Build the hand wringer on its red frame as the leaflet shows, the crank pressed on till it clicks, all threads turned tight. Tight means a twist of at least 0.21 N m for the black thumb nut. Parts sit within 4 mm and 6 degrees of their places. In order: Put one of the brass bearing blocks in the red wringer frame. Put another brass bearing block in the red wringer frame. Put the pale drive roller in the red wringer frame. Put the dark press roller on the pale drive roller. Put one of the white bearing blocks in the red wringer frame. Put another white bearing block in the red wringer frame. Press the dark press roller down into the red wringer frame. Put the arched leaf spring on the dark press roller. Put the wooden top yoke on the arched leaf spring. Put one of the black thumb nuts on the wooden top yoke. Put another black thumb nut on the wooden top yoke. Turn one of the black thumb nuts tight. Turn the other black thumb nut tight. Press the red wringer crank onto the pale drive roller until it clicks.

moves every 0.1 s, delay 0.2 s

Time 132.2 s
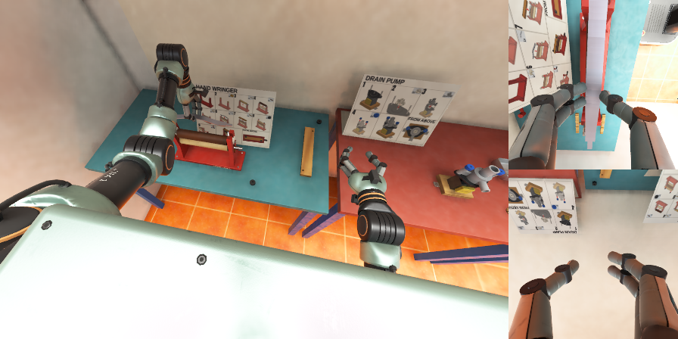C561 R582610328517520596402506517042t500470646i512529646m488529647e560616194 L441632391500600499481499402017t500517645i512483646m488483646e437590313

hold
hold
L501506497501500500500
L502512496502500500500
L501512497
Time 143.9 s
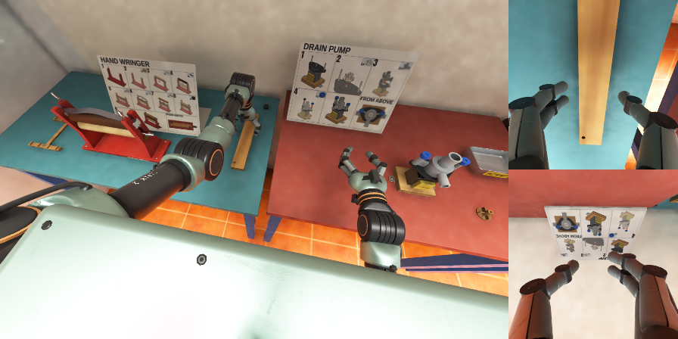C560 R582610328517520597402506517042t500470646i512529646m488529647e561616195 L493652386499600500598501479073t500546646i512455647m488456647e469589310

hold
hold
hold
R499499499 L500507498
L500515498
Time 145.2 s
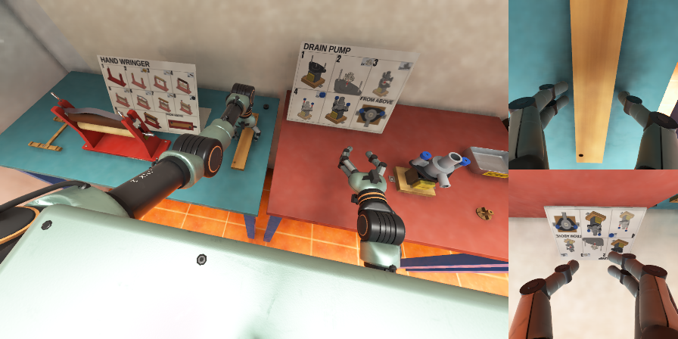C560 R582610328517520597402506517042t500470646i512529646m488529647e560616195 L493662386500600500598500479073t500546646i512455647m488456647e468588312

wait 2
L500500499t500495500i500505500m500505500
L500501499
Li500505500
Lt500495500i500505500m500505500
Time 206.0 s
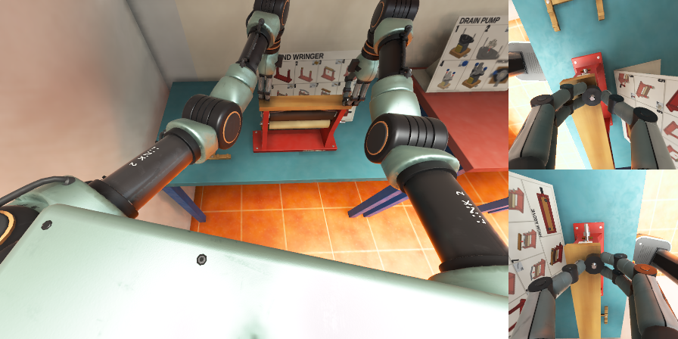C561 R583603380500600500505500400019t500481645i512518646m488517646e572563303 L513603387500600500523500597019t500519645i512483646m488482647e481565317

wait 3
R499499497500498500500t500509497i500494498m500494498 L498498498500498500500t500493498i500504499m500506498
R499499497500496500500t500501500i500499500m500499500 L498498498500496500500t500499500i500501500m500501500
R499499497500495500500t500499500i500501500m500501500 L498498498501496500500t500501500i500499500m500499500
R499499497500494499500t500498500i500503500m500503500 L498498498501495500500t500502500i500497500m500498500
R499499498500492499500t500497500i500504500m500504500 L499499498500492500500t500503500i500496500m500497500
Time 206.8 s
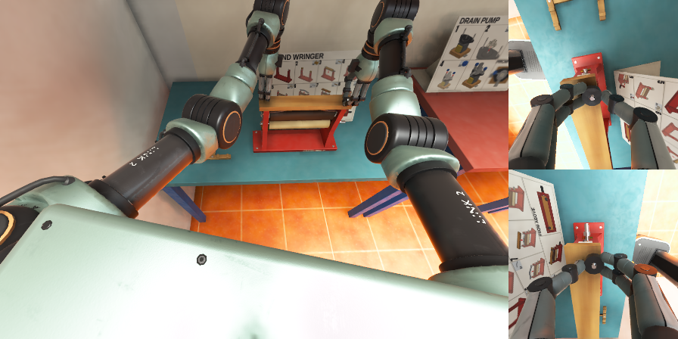C561 R583603380500600500507500400020t500480645i512518646m488517646e572563303 L513603387500600499520501598021t500519646i512483647m488481647e481565317

R499499498500487500500t500495500i500506500m500508500 L499499498500487500500t500506500i500493500m500494500
R499498498500470500500t500494499i500506500m500507500 L499499497500471500500t500507499i500493500m500493499
R499498497500453500500t500496500 L499499497500454500500t500505499i500495500m500496499
R499498497500445500500 L499499497500445500500t500502500
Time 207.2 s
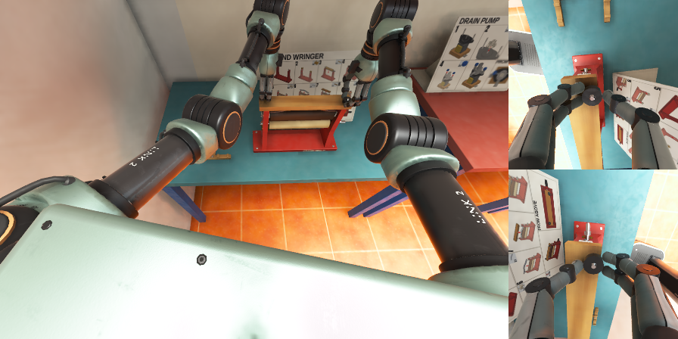C561 R583603380500600500521500402028t500476646i512522646m488521646e572563303 L513602388500600500507500600028t500523646i512478647m488477647e481565317

R499499497500445501500 L499499497500444500500
R499499497500445501500 L499499497500444500500
R500499497501445500500 L499499498500445500500
R500499497501445500500 L499499498500445500500
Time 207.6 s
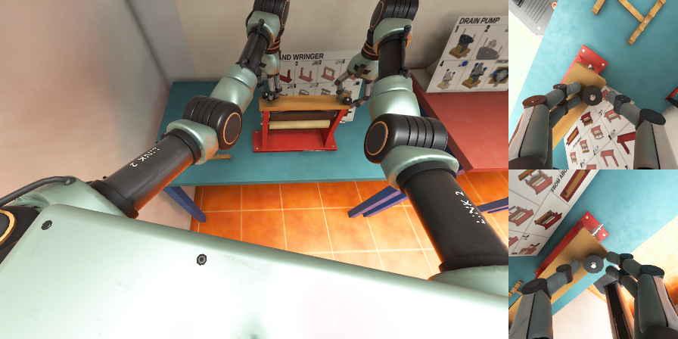C561 R583603380500600500582500443037t500472646i512526646m488526646e572563303 L513602387500600500436500577037t500528646i512474647m488474647e481565317

R500499498500444500500 L499499497500444500500
R500499498500445500500 L499499497500445500500
R501499498500444500500 L500499498500444500500
R501499497500444500500 L500499498500444500500
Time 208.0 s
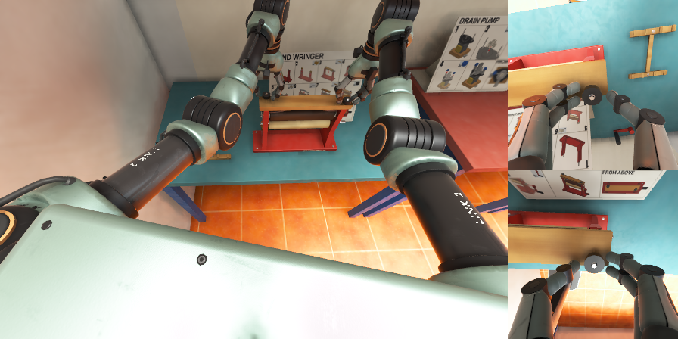C561 R583603380500600500597500522037t500472646i512526646m488526646e572564303 L513602387500600500400500505037t500528646i512474647m488474647e481566317

R500498498500444500500 L500499498500444500500
R500499498500444500500 L500499498500444500500
R500499499500445500500 L500499498500445500500
R500499498500444500500 L500499499500444500500
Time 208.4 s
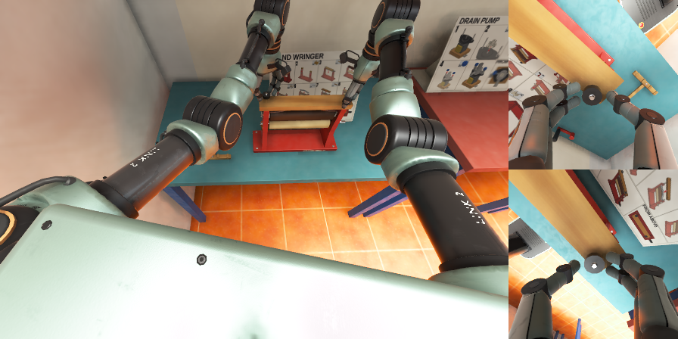C561 R584603379500600499548501588037t500472646i512526646m488526646e572564303 L513602387500600499430499429037t500528646i512474647m488474647e481565317

R499498498500445500500 L499499499500445500500
R499499499500445500500 L499499499501445500500
R499499499500445500500 L499499499500445500500
R499498499500444500500 L499499499500444500500
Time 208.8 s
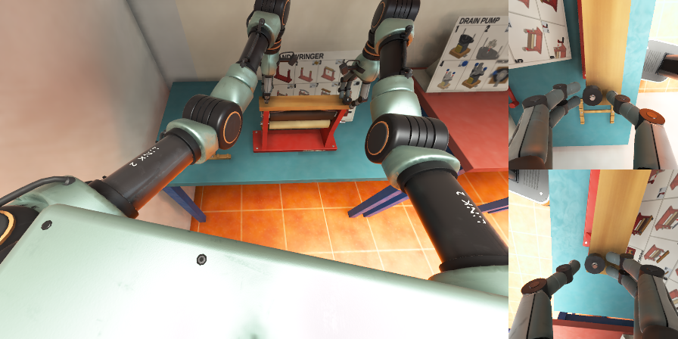C561 R584603380500600499467501595037t500472646i512526646m488526646e572563303 L514602387500600499506499400037t500528646i512474647m488474647e481565317

R499499499500444500500 L499499499500444501500
R499499498500445501500 L499499498500445500500
R499499498500444501500 L499498499500444500500
R499499498500445500500 L498499499500445500500
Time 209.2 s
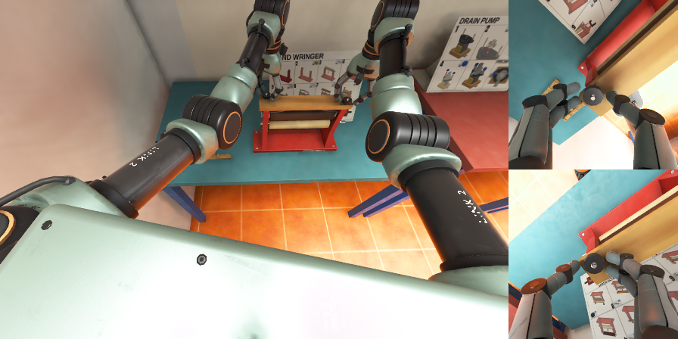C561 R584603380501600500408501540037t500472646i512526646m488526646e572562303 L514603387500600499578500437037t500528646i512474647m488474647e481565317

R498499498500444500500 L498499499500444500500
R498499498500442500500 L498499498500442500500
R498498498501441500500 L498499498500441501500
R499498497501443500500 L499499498500443501500
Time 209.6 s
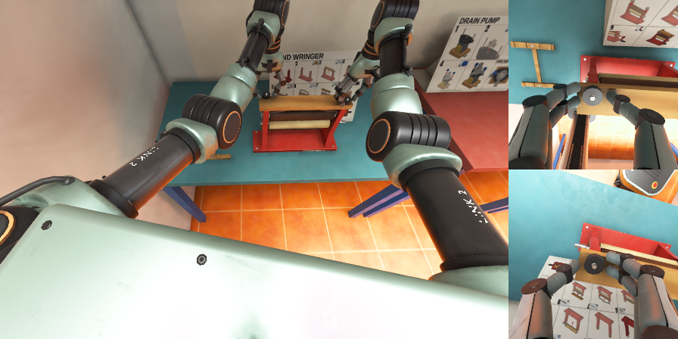C561 R584603380500600499409500458037t500472646i512526646m488526646e572562303 L513603387501600500599499515037t500528646i512474647m488474647e481565317

R499499497500463500500 L499499498500463500500
R499499498500487500500
L499499498500498500500
hold
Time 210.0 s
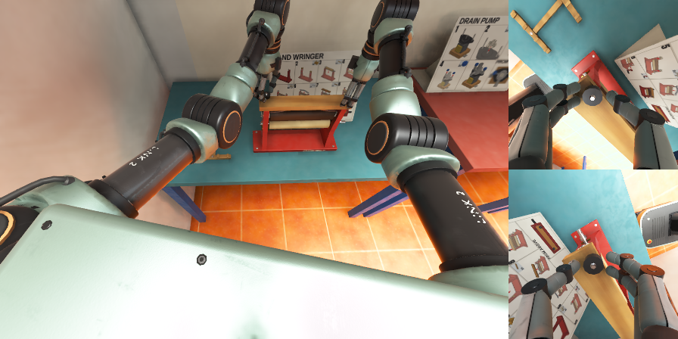C561 R583603380500600500462500408037t500472646i512526646m488526646e572563303 L513602387500600500562500579037t500528646i512474647m488474647e481565317

Rt500504500i500497500m500497500 Lt500496500i500504500m500503500
Rt500505500i500495500m500496500 Lt500494500i500505500m500505500
R499499498500501500500t500505500m500496500 L499499498501501500500t500494500i500505500
R499499498500502500500t500505500i500495500m500496500 L499499498501502500500t500494500i500505500m500505500
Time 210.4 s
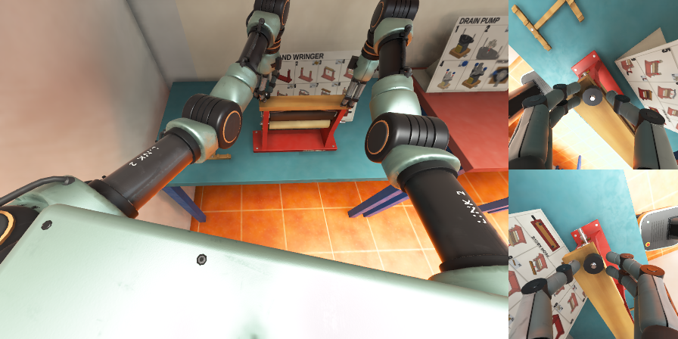C561 R583603380500600500464500407036t500473646i512526646m488526646e572563303 L513603387500600500560500580036t500527646i512474647m488474647e481565317

R499498498500502499500t500505500i500495500m500496500 L499499498500502500500t500494500i500505500m500505500
R500498498500502499500t500503500i500495500m500496500 Lt500499500i500505500m500505500
R499499497500502500500t500500499i500495500m500496500 L498499498500502500500t500500499i500505500m500502500
R499499497500505500500i500501500m500496501 L498499498500505500500t500493498i500504499m500503499
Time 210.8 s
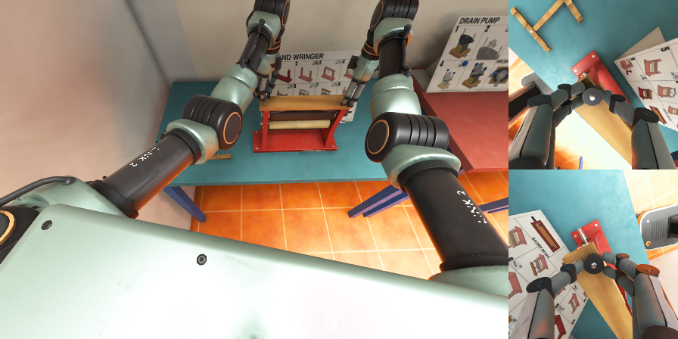C561 R583603380501600500462500408024t500479646i512520647m488520646e572562303 L513602387500600500562500579023t500521646i512481647m488480647e481565317

R500499497500510500500m500496500 L499499498500510500500t500486495i500507497m500507497
R500499498500526500500t500501500i500499500m500501500 L499499498500527500500t500481493i500510496m500511496
R500499498500545500500t500506498i500494498m500496498 L499499498500545500500
R500499498500554499500t500511497i500490497m500492497 L499499497500553499500i500510496
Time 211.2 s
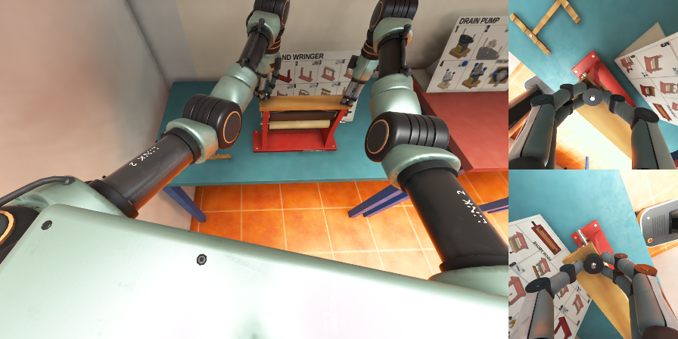C561 R583603380500600500454500411024t500477645i512520647m488518647e572562303 L513602388500600500568500573022t500520646i512482647m488481646e481565317

R500498498500556499500t500515495i500487496m500488496 L499499497500556499500
R500498498501557500500m500488496 L499499497500557500500
R500498498501555500500i500487496m500488496 L499498497500556500500
R500498497500556500500 L499499497500556500500
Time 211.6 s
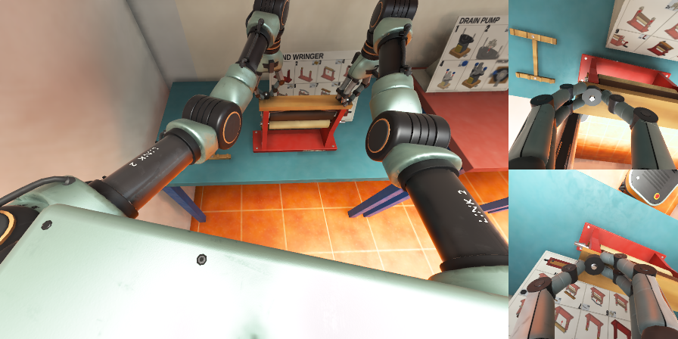C561 R584603380500600499403500476019t500481645i512518646m488517646e572562303 L514603387501600500600499497020t500519646i512483646m488481646e481565317

R500498497500557499500 L498499497500557500500
R500498497500557499500 L498498497500557500500
R500498497500557500500 L498499497500557500500
R500498497500557500500 L497499497500557499500
